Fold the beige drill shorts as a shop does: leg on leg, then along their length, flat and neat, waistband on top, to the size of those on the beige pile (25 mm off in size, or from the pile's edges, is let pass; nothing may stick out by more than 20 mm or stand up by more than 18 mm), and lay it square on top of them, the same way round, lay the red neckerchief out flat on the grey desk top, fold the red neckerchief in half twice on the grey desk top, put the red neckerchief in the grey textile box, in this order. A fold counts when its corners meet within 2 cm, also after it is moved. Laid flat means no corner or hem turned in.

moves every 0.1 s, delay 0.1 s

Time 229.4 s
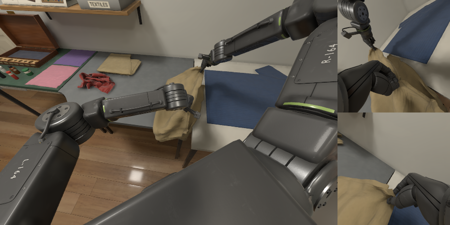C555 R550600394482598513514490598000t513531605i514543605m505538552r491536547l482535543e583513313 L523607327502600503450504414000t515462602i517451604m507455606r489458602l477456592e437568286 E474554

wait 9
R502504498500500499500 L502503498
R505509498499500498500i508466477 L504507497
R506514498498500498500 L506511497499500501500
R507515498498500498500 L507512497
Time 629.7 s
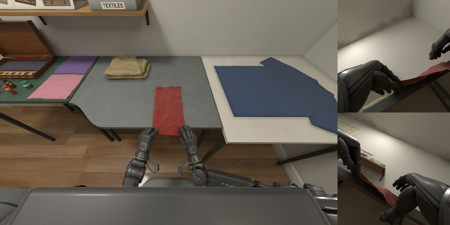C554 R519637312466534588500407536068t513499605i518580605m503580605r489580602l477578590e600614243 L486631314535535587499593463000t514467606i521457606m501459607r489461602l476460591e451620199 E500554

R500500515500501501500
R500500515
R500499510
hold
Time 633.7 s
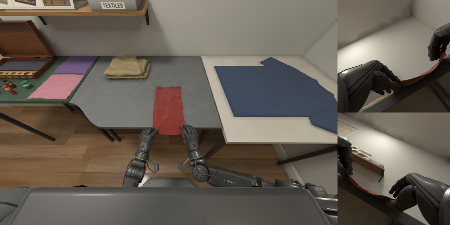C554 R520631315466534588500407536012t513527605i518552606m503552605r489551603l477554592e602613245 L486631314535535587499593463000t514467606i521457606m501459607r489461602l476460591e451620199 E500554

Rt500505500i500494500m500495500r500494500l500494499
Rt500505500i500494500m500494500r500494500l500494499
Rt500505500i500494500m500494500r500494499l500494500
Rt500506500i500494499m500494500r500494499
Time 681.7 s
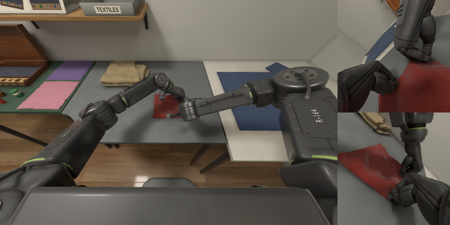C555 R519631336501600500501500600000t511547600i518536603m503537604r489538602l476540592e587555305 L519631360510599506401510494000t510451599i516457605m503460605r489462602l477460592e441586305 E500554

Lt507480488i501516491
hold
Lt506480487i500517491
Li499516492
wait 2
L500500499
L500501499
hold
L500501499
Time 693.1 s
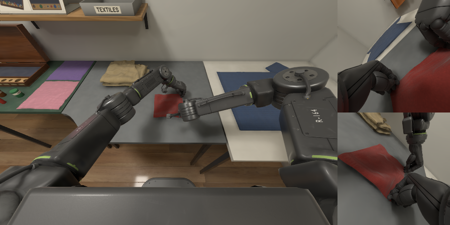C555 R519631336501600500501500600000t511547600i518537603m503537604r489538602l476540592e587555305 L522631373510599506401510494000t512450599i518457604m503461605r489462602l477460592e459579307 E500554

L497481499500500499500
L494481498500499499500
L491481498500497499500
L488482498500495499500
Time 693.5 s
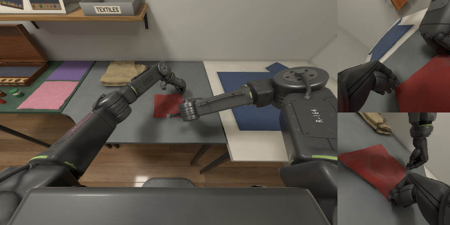C555 R519631336501600500501500600000t511547600i518536603m503537604r489538602l476540592e587555305 L520624372510599506401511493000t512450599i518457604m503460605r489462602l477460592e453578308 E500554

L483483498500492499500t503495497i499508497m501503498r500496500l500496500
L479484497500489499500t501500499i500505499m500501498
L474486496500485499500t500506502i500502501m500500499
L471488496500483499500t499508502i500501500m500499499
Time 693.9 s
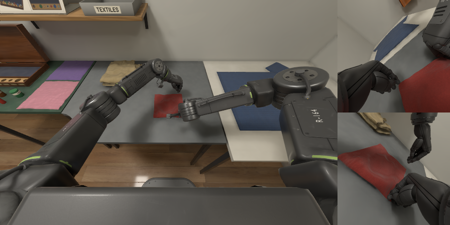C555 R519631336501600500501500600000t511547600i518536603m503537604r489538602l476540592e587555305 L513618372510599507403512480000t512452600i520456606m503460604r489458602l477457592e441579307 E500554

L469491496500481499500m500499500e459500492
L468493496499480499500
L468495495499480499500t499506502
L471496495499481499500i501500500
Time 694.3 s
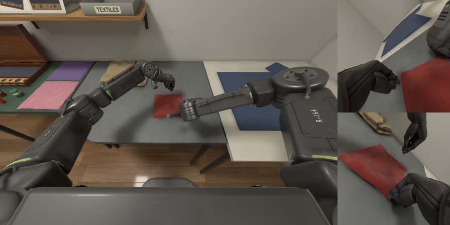C555 R519631336501600500501500600000t511547600i518536603m503537604r489538602l476540592e588555305 L504616371510599509409513460000t512454599i520457606m503460604r489458602l477456592e430580305 E500554

L480498497500487499500t498506501
hold
hold
Li500499500
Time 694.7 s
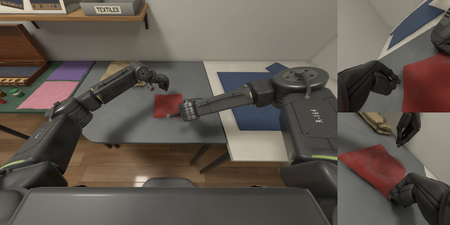C555 R519631336501600500501500600000t511547600i518536603m503537604r489538602l476540592e588555305 L497615370509599511416514447000t512455598i521457606m503460604r489458602l477456592e421580302 E500554

hold
Lt498505502
L500499499
Lt497506502
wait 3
Li500499501
Lt497506502
hold
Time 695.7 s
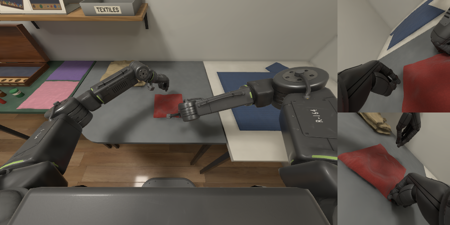C555 R519632336501600500501500600000t511547600i518536603m503537604r489538602l476540592e588555305 L497615370509599510416513448000t512455598i521456606m503461603r489458602l477456592e421580302 E500554

Lt497505501
Li500499500m500498501
hold
Lt497505502
Li501499500
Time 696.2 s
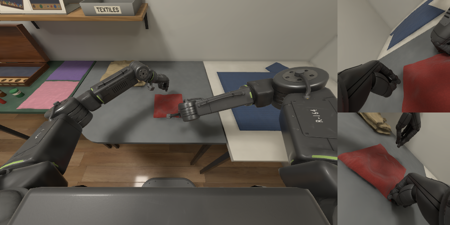C555 R519632336501600500501500600000t511547600i518536603m503537604r489538602l476540592e588555305 L497615370509599510416513448000t512456597i521456606m503461603r489458602l477456592e421580302 E500554

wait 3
Lm500498501
hold
Lt496513503i500501500m500497502
hold
Lt496513503i499501500
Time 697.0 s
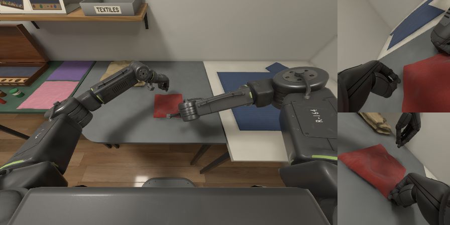C555 R519632336501600500501500600000t511547600i518536603m503537604r489538602l476540592e588555305 L497615370509599510416513448000t513459598i522455606m504461604r489458602l477456592e421580302 E500554

Lt496510502
Li498501500m500499500
Lt500508501
Lt502494498i498508497m500503498
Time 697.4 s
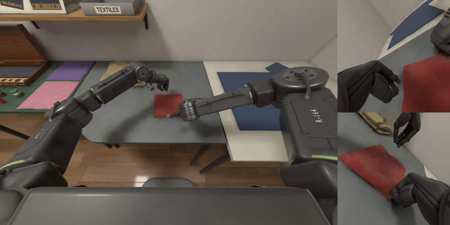C555 R519632336501600500501500600000t511547600i518536603m503537604r489538602l476540592e588555305 L497615370509599510416513448002t509471601i520456606m503458605r489458602l477456592e421580302 E500554

Lt504479492i497515494m500507496
Lt505471486i497517491m501509495
Lt504480491i500512494m501506497
Lt504490496i502507497m502504499
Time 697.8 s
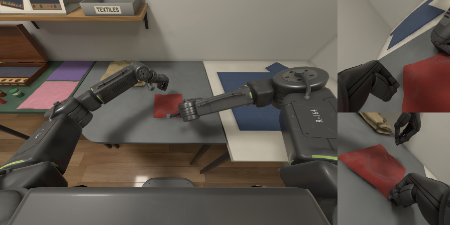C555 R519632336501600500501500600000t511547600i518536603m503537604r489538602l476540592e588555305 L497615370509599510416513448000t509464599i515464603m502460604r489458602l477456592e421580302 E500554

Lt503498499i503500500m501502499
Lt501506502i502496501m501500500
Lt500506502i500495502
hold
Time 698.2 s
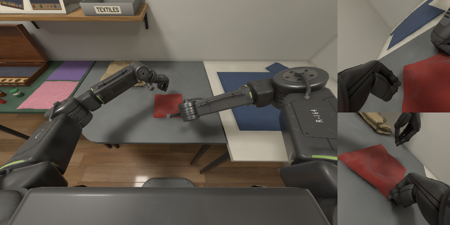C555 R519632336501600500501500600000t511547600i518536603m503537604r489538602l476540592e588555305 L497615370509599510416513448000t511468601i519460605m504460605r489458602l477456592e421580302 E500554

Li499499500
Lt502489496i498507497m500503498
Lt504477490i498513494m500506497
Lt504473486i498515492m500508495
Lt503484492i500511495m500506497
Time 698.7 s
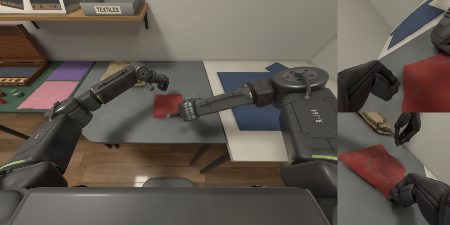C555 R519632336501600500501500600000t511547600i518536603m503537604r489538602l476540592e588555305 L497615370509599510416513448000t511465600i517461604m504460604r489458602l477456592e421580302 E500554

Lt503493497i502506498m499504498
Lt502502500i503500500m499502499
Lt501507502i503497501m501500500
Lm500499500
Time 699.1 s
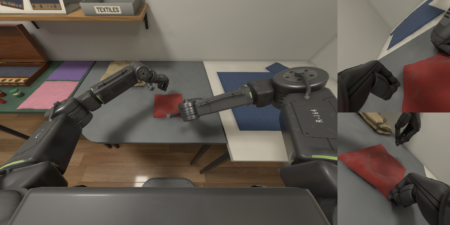C555 R519632336501600500501500600000t511547600i518536603m503537604r489538602l476540592e588555305 L497615370509599510416513448000t510465600i518462604m503459605r489458602l477456592e421580302 E500554

L498500497499495501500m499500500
R500502498 L495501493498488501500t501499500i500499501m500501500
R500501498 L492502490497483501500t503485494i499506498m501505498
R500500499 L490503489497480501500t505474487i498513493m501508496
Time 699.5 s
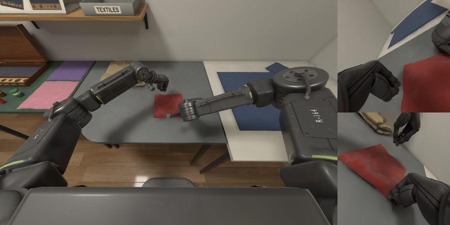C555 R519631336501600500501500600000t511547600i518536603m503537604r489538602l476540592e588555305 L497615370508599510419512443000t510470602i518461604m503459605r489458602l477456592e420580301 E500554

R500499499 L490503488497479501500t504476487
R501498499 L490502488497478501500t503487494i498508497m501505497
R501497499 L490502488497478501500t502496498i501501499m502503498
R500497499501499500500 L490502488497478501500t501505501i501496501m501501499
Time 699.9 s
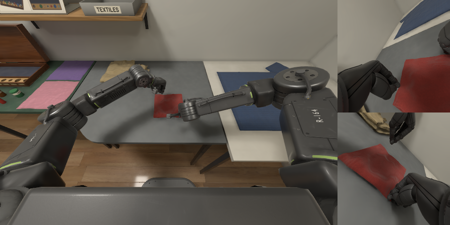C555 R519631335501600499501501600000t511547600i518536603m503538605r489538602l476540592e588555305 L493616366505600508436509424000t510462599i517464603m502459605r489458602l477456592e417581299 E500554

R500496499 L490502488497478501500t500507502i501495502m500501500
R500495499 L490502488497479501500e498502498
R501495500500499501500 L491502489496480501500i500499501
R500495499t501489505i500504501m500502500r500502500 L491502490497481501500t501492498i499506498m500503498e499497501
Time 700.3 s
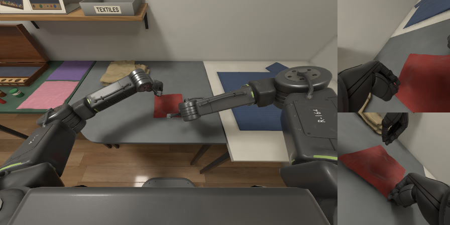C555 R520630335501600500500500600000t511547600i518536603m503538605r489538602l476540592e588554304 L489617361502600505458505409000t510468601i519459605m503459605r489458602l477456592e415583297 E500554

R500495499500498500500t501489506i501505501m500503500r500504500l501504500 L492502490497482501500t503479491i498513494m501506496e499493503
R500495499500498500500t501502500i500498498m501500498 L493502491497484501500t504473486i497516492m501508495e498489504
R501495499500498500500t500494502i501500500m501500500 L494501493498487501500t504481490i500511494m501506496e500489505
R501495499t499491503i501500501m501500500l500501500 L496501494498490501500t504490496i503506498m500504498e500490504
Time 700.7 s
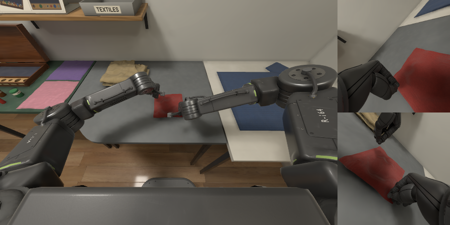C555 R520628335500600500498500600000t512547601i519540604m503541605r490542602l477543592e590553304 L486618358501600501482501402000t509463600i516463604m504459605r489458602l477456592e414580298 E500554

R501494500500498500500t499491503 L497500496t502500500i503500501m499502499e500492503
R501494500500497500500t498491502i500501500m500500499 L498500497499497500500t501507502i502496502m498501500e499492503
R501494501500496500500t497490502i500501500m499501500 Le499494502
R501494502500494500500 Li500497501
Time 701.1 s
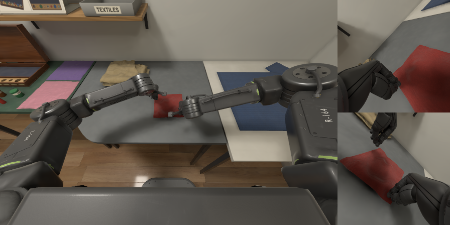C555 R520627336500600500495500600000t512545602i520541605m503541605r489542602l477544592e590552303 L485619357500600500488500401000t510465601i519462604m503458605r489458602l477456592e414578299 E500554

R501494504500491500500t498495501i501500500m499500500 Lt501500499i500499500
R502494506500488500500t498495501m501500500 Lt503485494i499507497m501504497
R503493508500486500500m501500500 Lt504474487i498513493m501508495
R503493510500484500500t497495502 Li498512494
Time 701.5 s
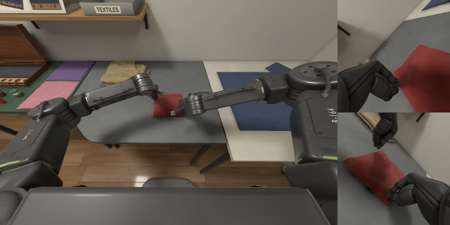C555 R520625337500600500485500599000t512544600i520540604m503541605r489542602l477544592e592550302 L485619357500600499489499401000t510467601i518463604m503460605r489458602l477456592e414577299 E500554

R503493511501482500500e509489494 Lt503487494i499506497m501505498
R503493512500481501500i501501501 Lt502497499i501501500m502503499
R503493512500480500500 Lt501505502i501496502m502501500
R503493513500479500500t496495501 Lt500507502i500494502m501500500
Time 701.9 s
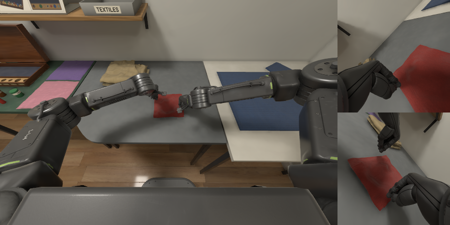C555 R521622341500600500465500594000t512544601i521540605m503541605r489542602l477544592e596546300 L485619357500600499489499401000t511462600i519464603m502459605r489458602l477456592e414577299 E500554

R504493514500478500500t496494501i500501500
R504493514500477501500
R504493514500477500500t496496501i501501500e499489499 Li500498501m500501499
R504493514500478500500t496496501e499496500 Lt501499500i500499500m500502499
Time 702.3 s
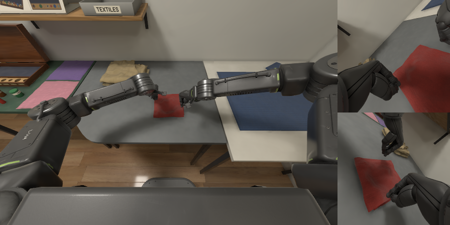C555 R523620346500600499441501581000t512543600i521540605m503540605r489542602l477544592e597541299 L485619357500600499489499401000t510467601i519461604m503459605r489458602l477456592e414577299 E500554

R503493514501478500500e499502501 Lt502486494i499506497m501505497
R503493514501478500500m499501500e499508502 Lt504475487i498514493m501508496
R503494513501479500500 Lt503480490i498511495m501506496
R503494512500480500500i501503501 Lt502490496i500505498m500504498
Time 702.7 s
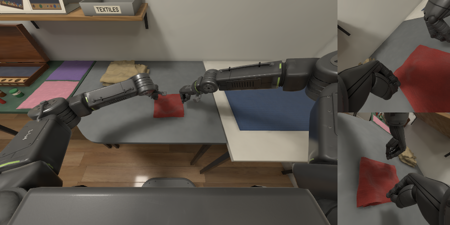C555 R524618351500600500422501562000t512543600i521539605m503540605r489542602l477544592e597541299 L485619357500600499489499401000t511463600i518463604m503460605r489458602l477456592e414577299 E500554

R502496508500485501500t496496501m500501501 Lt502499499i502500500m500502498
Lt501507502i502496502m500501500
hold
hold
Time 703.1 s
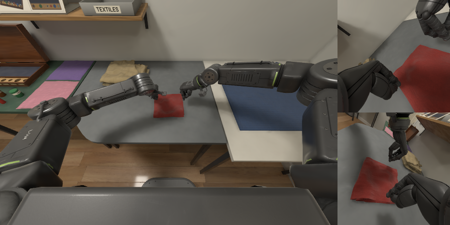C555 R525617355500600500411500546000t512543600i521540605m503540605r489542602l477544592e597546299 L485619357500600499489499401000t510464600i519462604m503459605r489458602l477456592e414577299 E500554

Lt500499500i500501500m500501499
Lt502485494i499507497m500505497
Lt504474487i498513493m501508495
Lt504476487i498513493
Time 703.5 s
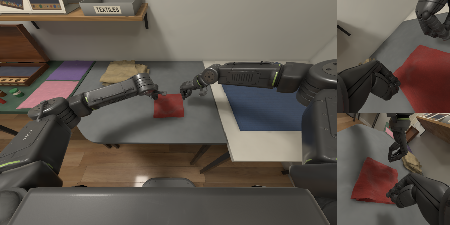C555 R525617355500600500411500546000t512543600i521540605m503540605r489542602l477544592e597547299 L485619357500600499489499401000t510464600i519463604m503459605r489458602l477456592e414577299 E500554

Lt503487494i498507497m499506497
Ri501502501 Lt502496498i502501500m496504498
Lt502505501i503497501m497502499
Lt502507502i503496502m500501500
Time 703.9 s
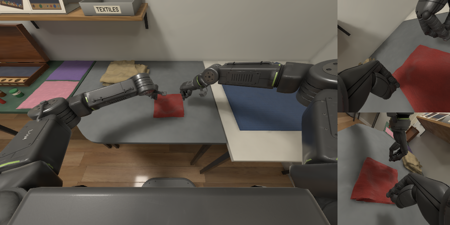C555 R525617355500600500411500546000t512543600i522540605m503540605r489542602l477544592e597547299 L485619357500600499489499401000t508462600i517463604m503457606r489458602l477456592e414577299 E500554

hold
Rm501500500
Lt501499500i500499500m500502499
Lt502486494i499507497m501505497
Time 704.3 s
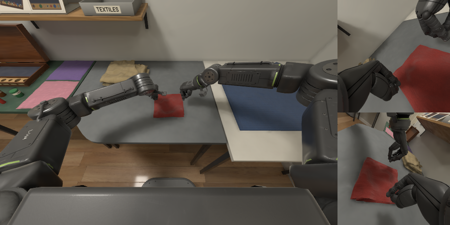C555 R525617355500600500411500546000t512543600i522541605m503540605r489542602l477544592e597547299 L485619357500600499489499401000t510468601i519461605m503458606r489458602l477456592e414577299 E500554

R496501499500496500500t495496501 L500501499t504475487i498513494m501508495
R491504499500490500500 L501503499t504479490i498509496m501506496e501496502
R487507500500485500500 L502505499t502490496i500502499m500505497e502495503
R484508500500483500500 L502506499t502500500i503497501m500503499e502494503
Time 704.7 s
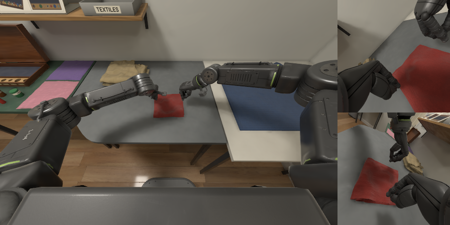C555 R524617355500600500409500542000t512543600i522541605m503540605r489542602l477544592e597548300 L485619357500600499489499401000t509462600i516466602m503458605r489458602l477456592e414577299 E500554

R483509501500481500500 L502507499t502507502i503494502m500501499e502495503
R482510500501480500500 L502507499501499500500m500501500e503496503
R482510500501480500500 L502507499e503496503
R483510501501480500500 L502507499t501500500i500501500m500502499e503496503
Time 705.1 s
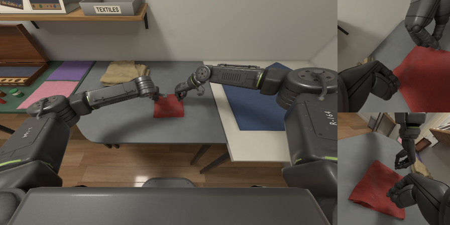C555 R517621356500600500402500518000t512543600i522541605m503540605r489542602l477544592e589556304 L486622357500600500489500401000t510467601i519460605m503458605r489458602l477456592e414574300 E500554

R484509501500482500500 L502506499t502485494i499509497m501505497
R486508500500484500500 L502506499t504474487i497515493m501508495
R490505500500489500500i501500500
R495502499i501500500 Lt502488494i498506497m501506497
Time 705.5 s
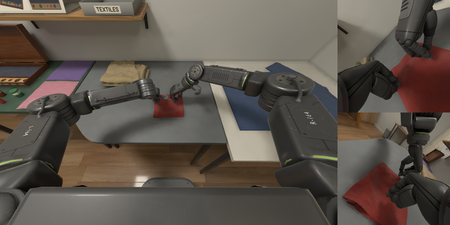C555 R512624356500600500400500496000t512543600i522541605m503540605r489542602l477544592e582561306 L486624357500600500490500401000t511461599i518464603m502459605r489458602l477456592e415574301 E500554

Ri499500500 Lt501498499i501502499m502503498
Ri499500500m500501500 Lt500506502i501497501m502501500
Lt499508503i499495502m501501500
L500500499t499507502
